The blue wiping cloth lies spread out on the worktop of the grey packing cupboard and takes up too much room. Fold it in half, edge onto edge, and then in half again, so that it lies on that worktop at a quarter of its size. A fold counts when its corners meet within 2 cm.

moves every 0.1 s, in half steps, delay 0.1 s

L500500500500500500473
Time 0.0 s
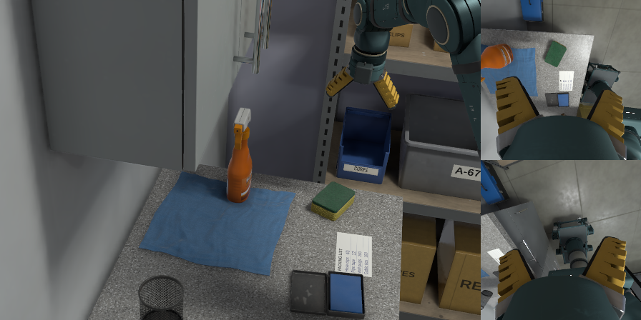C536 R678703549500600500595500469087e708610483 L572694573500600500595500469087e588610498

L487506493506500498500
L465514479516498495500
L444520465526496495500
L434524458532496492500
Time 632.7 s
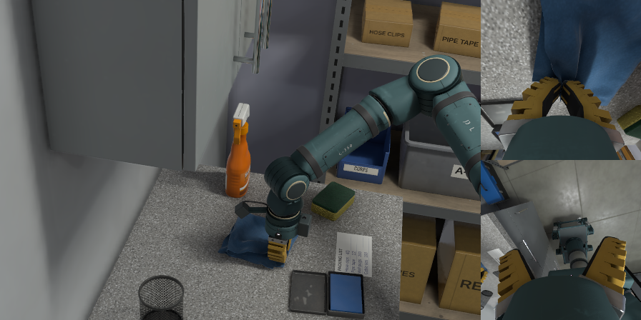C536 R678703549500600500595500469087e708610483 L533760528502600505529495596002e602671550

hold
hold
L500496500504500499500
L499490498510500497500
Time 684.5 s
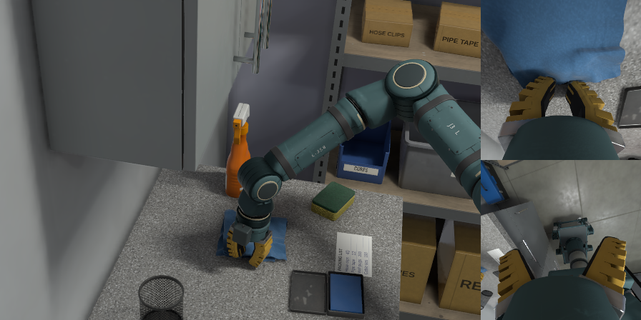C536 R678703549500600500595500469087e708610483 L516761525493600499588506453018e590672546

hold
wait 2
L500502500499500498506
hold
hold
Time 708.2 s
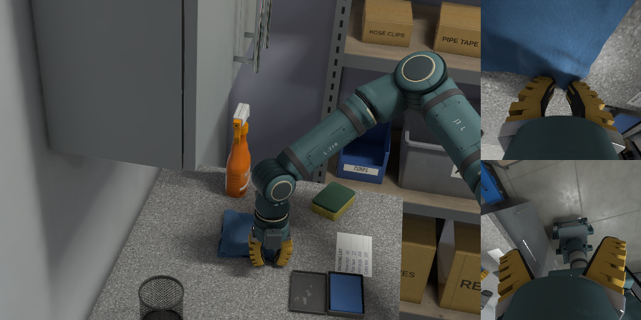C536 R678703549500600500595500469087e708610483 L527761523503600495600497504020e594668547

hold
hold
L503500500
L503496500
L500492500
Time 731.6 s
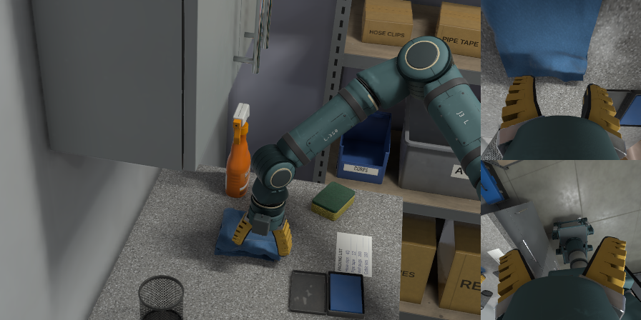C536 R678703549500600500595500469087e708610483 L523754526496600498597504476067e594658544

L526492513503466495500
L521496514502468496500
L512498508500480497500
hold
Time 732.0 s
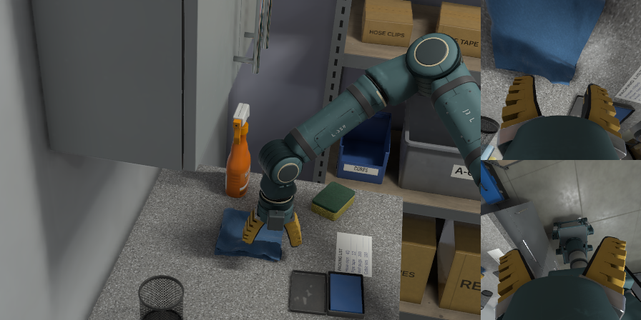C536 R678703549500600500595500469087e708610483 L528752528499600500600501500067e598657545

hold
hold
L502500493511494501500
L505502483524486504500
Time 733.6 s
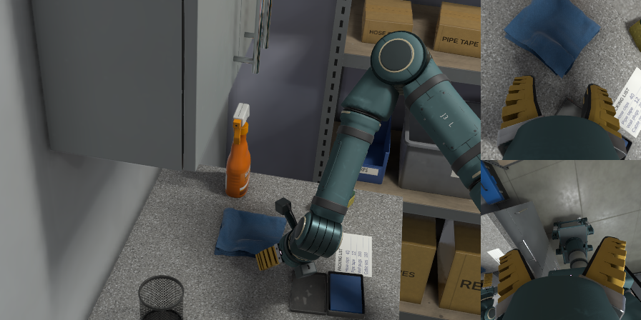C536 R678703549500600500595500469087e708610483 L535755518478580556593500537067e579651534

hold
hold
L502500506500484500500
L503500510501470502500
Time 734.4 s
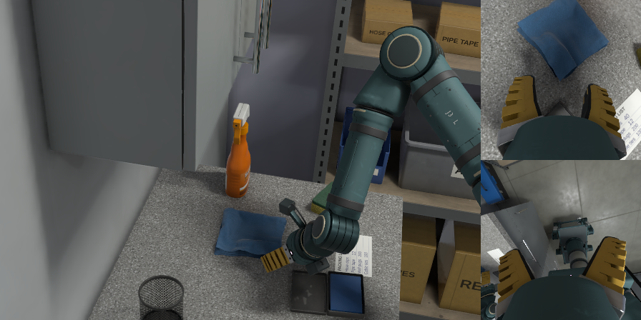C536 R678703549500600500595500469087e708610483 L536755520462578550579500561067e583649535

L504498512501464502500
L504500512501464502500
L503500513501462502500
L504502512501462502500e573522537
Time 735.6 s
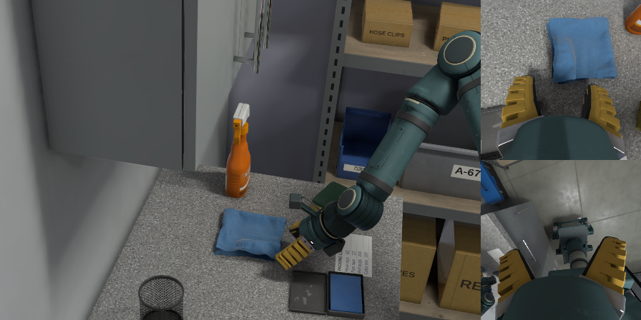C536 R678703549500600500595500469087e708610483 L537755525440577524537500593067e614656548

L485498507487488467500
L485500507486488466500
L488502507487488467500e388410413
L489502509488490469500e373420394
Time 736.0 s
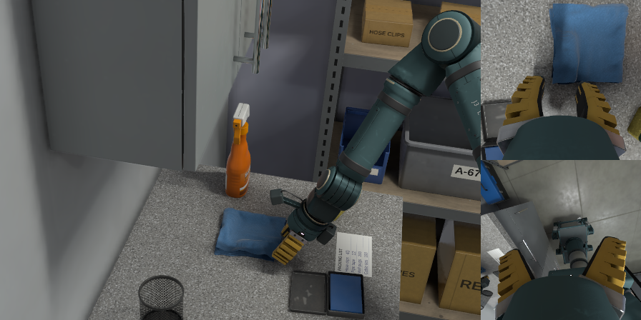C536 R678703549500600500595500469087e708610483 L535755527458590512529501596048e602642539

L494506505490492475500e375444390
L497506502492494481500e388466394
L494498505494496487500e405478399
L491494507495498491500e425490414
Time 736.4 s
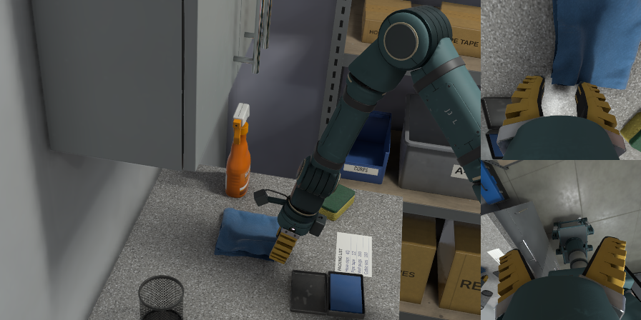C536 R678703549500600500595500469087e708610483 L533756528473596503524503597048e577631518

L492496506494496489500e433500425
L497502505495494484500e439512436
L493504508491492476500
L493508508492492473500
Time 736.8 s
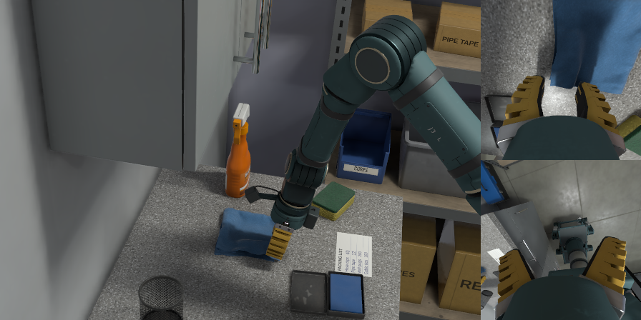C536 R678703549500600500595500469087e708610483 L531755529481598498521506598048e563630503

L497516505495496481500
L501520502
L503516500
L502512499
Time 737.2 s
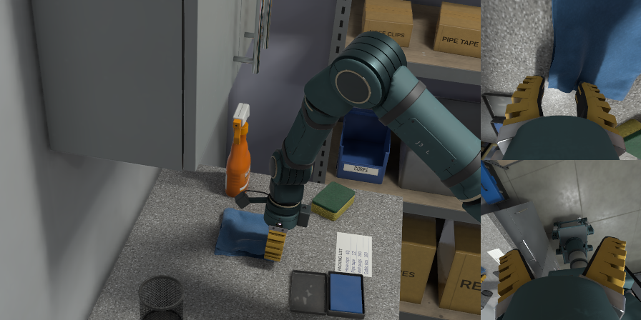C536 R678703549500600500595500469087e708610483 L530758530492600494519507598048e556635497

L499508496
L498504491
L499500488
L499500488
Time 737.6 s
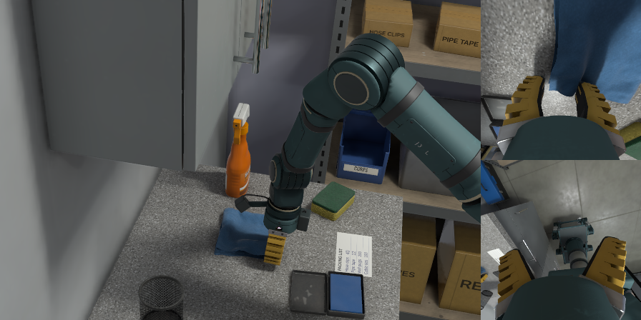C536 R678703549500600500595500469087e708610483 L530759528492600494519507598048e555636498

L496500488
L497500490
hold
hold
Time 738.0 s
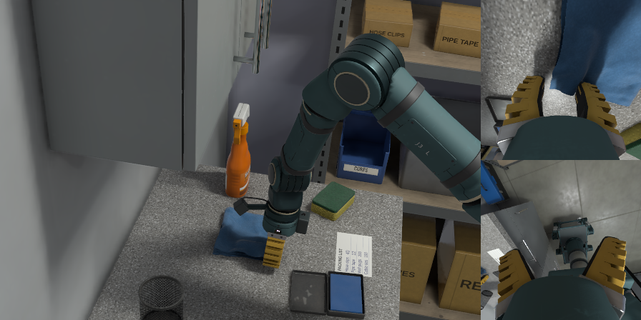C536 R678703549500600500595500469087e708610483 L530759526492600495519507598048e555636496

hold
L500494500
L500488503500500500482
L503480513
L507480528500500500464
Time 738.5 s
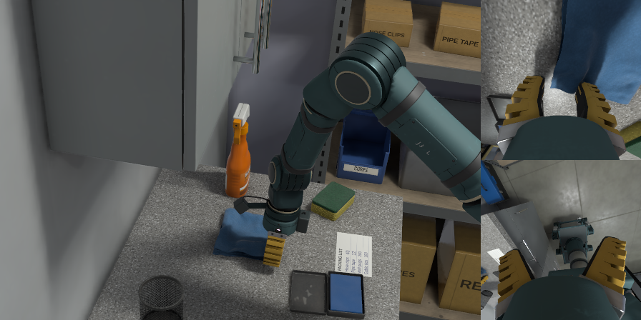C536 R678703549500600500595500469087e708610483 L530758526492600495519507598048e555635496

L508486539
L509494547499500498500
L507504551495498494500
L506510549493498488500
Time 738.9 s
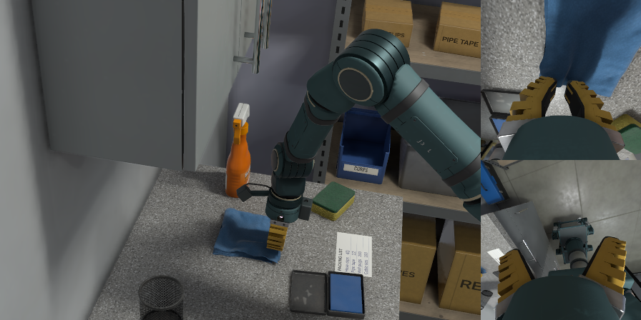C536 R678703549500600500595500469087e708610483 L531755533492600494519507598014e557634498

L504516530494500489500
L501516512
L501516502
L502514499
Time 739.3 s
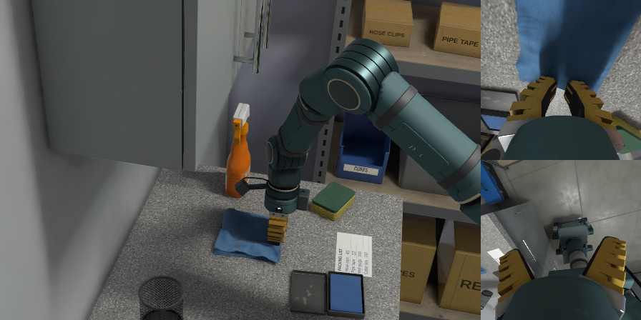C536 R678703549500600500595500469087e708610483 L532758541499600491519510598014e554640501

L500512500
L498510501500500500496
L499506498
L499504498
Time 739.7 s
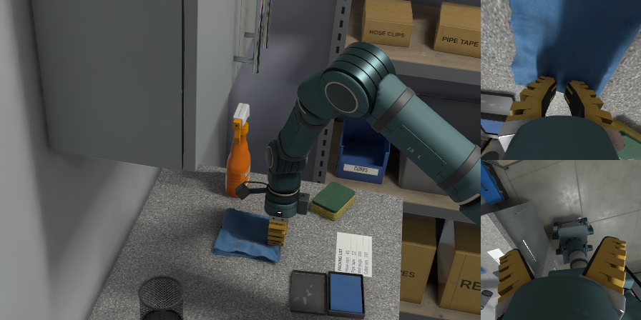C536 R678703549500600500595500469087e708610483 L532760540498600491519510598014e553642502

hold
L500502500
hold
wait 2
L500502500500500500496
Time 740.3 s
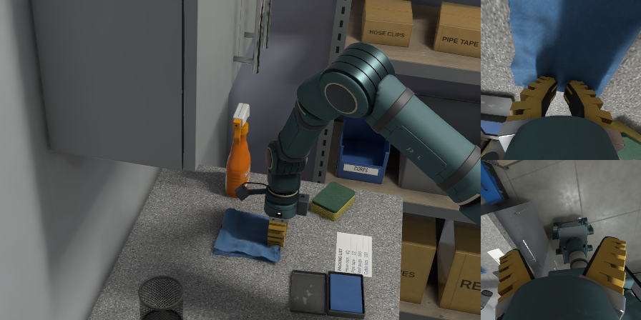C536 R678703549500600500595500469087e708610483 L532761540498600491519509598013e553642502

L500502500500500500508
hold
hold
L500502500500500500503
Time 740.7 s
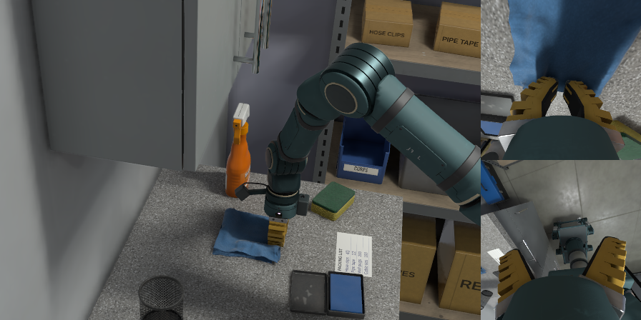C536 R678703549500600500595500469087e708610483 L532761540498600491519509598011e553642502

L500502503500500500506
L500502500
L500502497500500500503
L499502496502500499500
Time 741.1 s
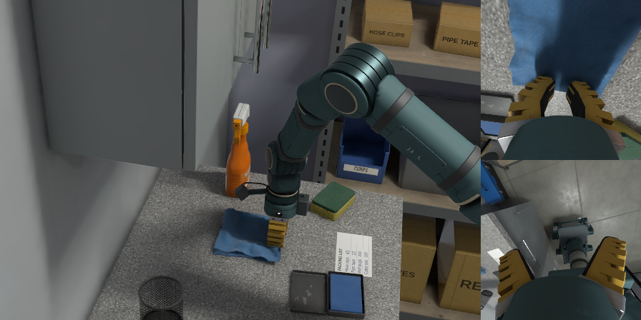C536 R678703549500600500595500469087e708610483 L532761540499600491519509598020e553642501

L499502496503500500503
L498502494503500500500
L501502494
L499502493502500499500
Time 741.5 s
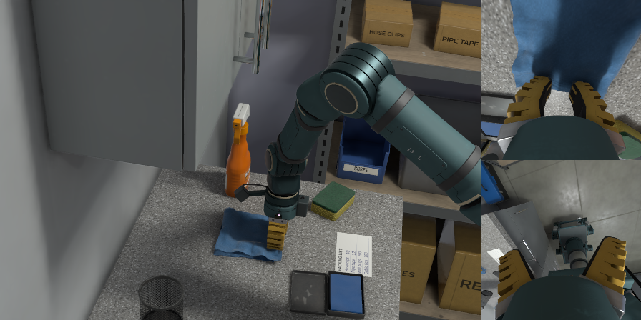C536 R678703549500600500595500469087e708610483 L532760539498600493519508598030e553642500

L499502493502500499500
L498502494
L499502496
L499502498500500500500
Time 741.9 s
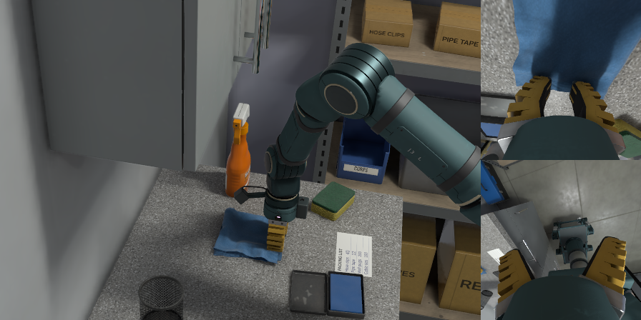C536 R678703549500600500595500469087e708610483 L532761538499600494519506598031e552641499

L499502498
hold
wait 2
L500500500
L499496498
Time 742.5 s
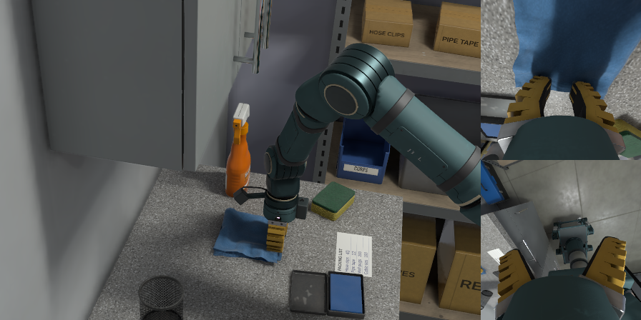C536 R678703549500600500595500469087e708610483 L532761538499600494519506598031e552641499

L500490500
L500484500
L500478500
L500476497501500502534
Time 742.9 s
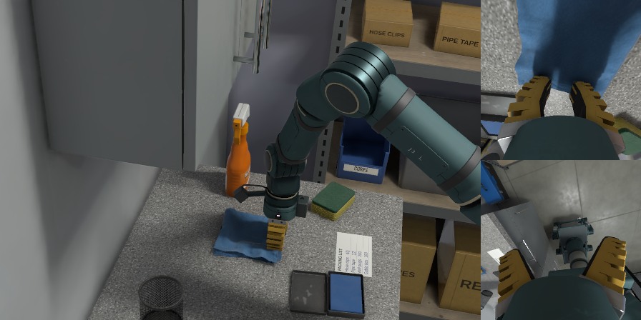C536 R678703549500600500595500469087e708610483 L532759538499600494519506598031e553640498

L504482492506504513500
L505490483509508524500
L509494480511508530500
L508494478511508530500
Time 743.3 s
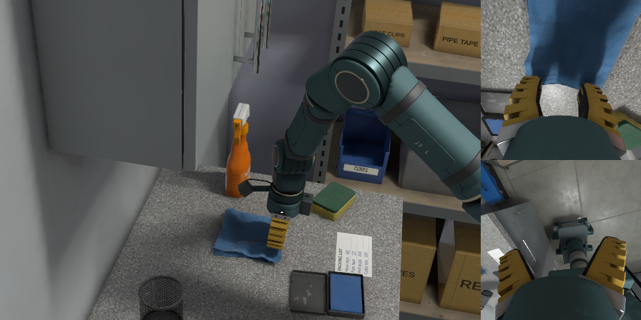C536 R678703549500600500595500469087e708610483 L532755536490600497521505598065e557634498

L506496485509508524500
L503498490507504515500
L504498492504502512500e536492533
L504498489503502510500e525494519
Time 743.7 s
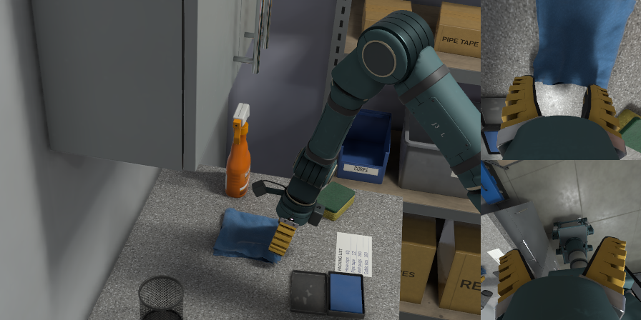C536 R678703549500600500595500469087e708610483 L533754533474596505526502597067e568629507

L503498488503504510500e512496509
L501500489503504510500e504498502
L504502486506504518500e483500478
L506502482510506525500e465504462
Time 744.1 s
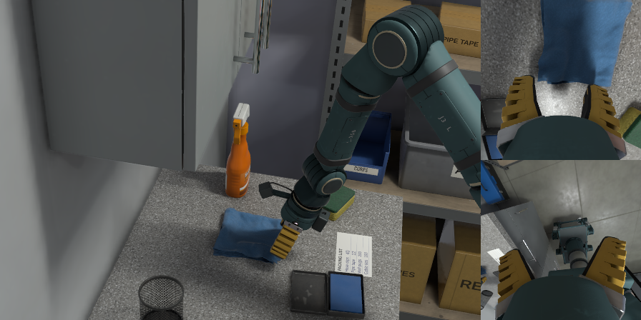C536 R678703549500600500595500469087e708610483 L534754530467594508528502596067e571628509

L507498479514510530500
L505498478513510533500
L507502479512510531500
L506504482512510528500
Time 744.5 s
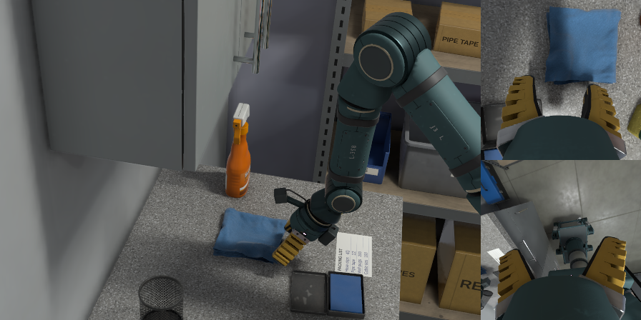C536 R678703549500600500595500469087e708610483 L536754526450585517533501594067e564629503

L504504486509508521500
hold
hold
hold
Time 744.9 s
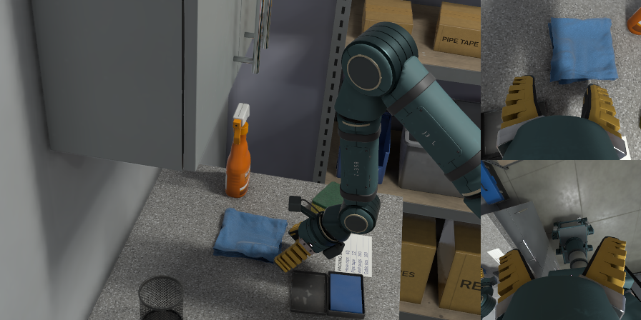C536 R678703549500600500595500469087e708610483 L537755523439575525538500593067e561634504

L498500494499514498500
L494500489499530498500
L493498485499536498500
L494498487499536498500
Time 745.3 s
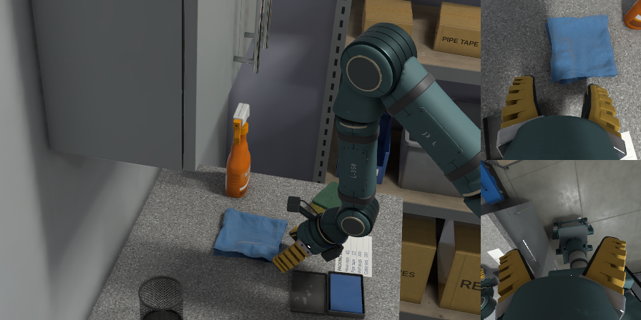C536 R678703549500600500595500469087e708610483 L536755522442576530547500588067e560633502

L496500488498538497500
L496502488498538497500
L496500488499536498500
L496498488499536498500
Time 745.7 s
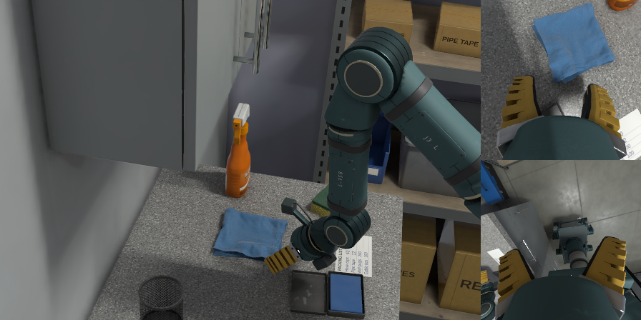C536 R678703549500600500595500469087e708610483 L535755520454577543569501573067e557632495

L494498489499538498500
L494500489499538498500
L494500489499538498500
L494500489499536498500
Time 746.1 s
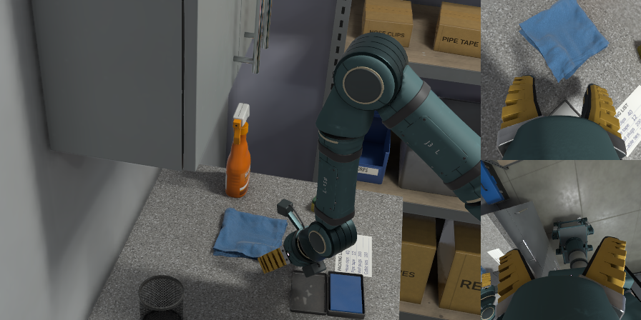C536 R678703549500600500595500469087e708610483 L534754517467578553585501553067e555632489

L497500492499522498500
hold
hold
L497498510486506496500
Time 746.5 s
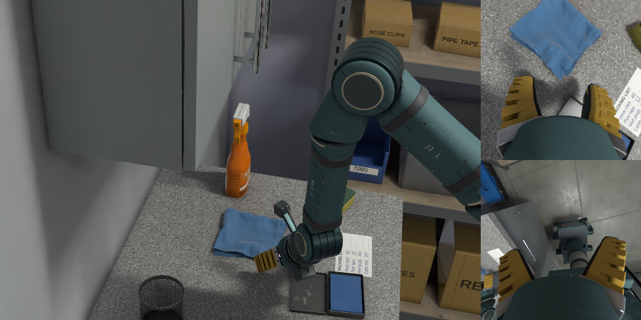C536 R678703549500600500595500469087e708610483 L533754516477579557593500538067e554632486

L492494516473512491500
L489490521464516490500e519474495
L491492520464516490500e509484485
L491494515471512492500e498494478
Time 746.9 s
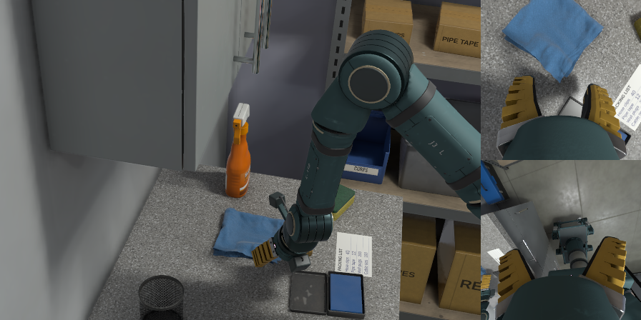C536 R678703549500600500595500469087e708610483 L532753519484588545595501531067e557628486

L491496507482506496500e496500482
L493498508487504500500e506498513
L498498507489506499500e522496547
L497498510488506497500
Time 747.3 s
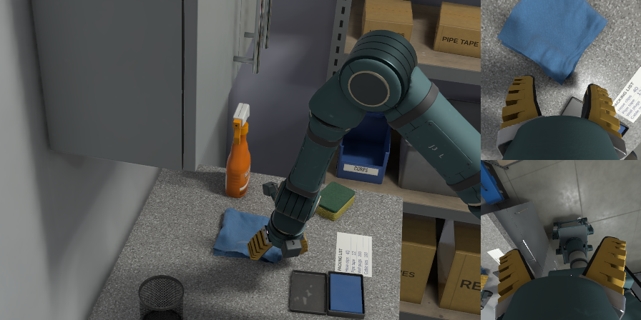C536 R678703549500600500595500469087e708610483 L530753521490594532597502525067e557627484

L496498508486506496500
L496498511482506494500e532502566
L494498512477508493500e535506570
L494498515472510494500e537512573
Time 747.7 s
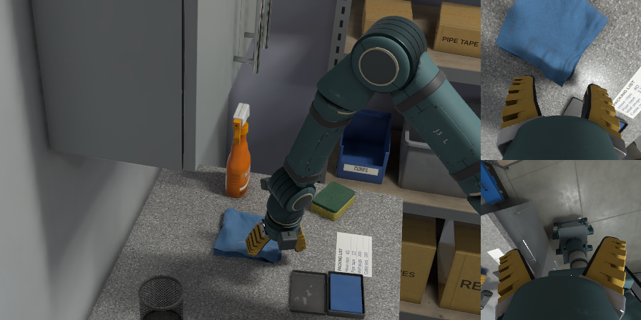C536 R678703549500600500595500469087e708610483 L530752523494597523598502520067e563627497

L492500516469512494500e544522585
L491498517469512494500e548528587
L496496511482508496500e532520554
L498498504e515508522
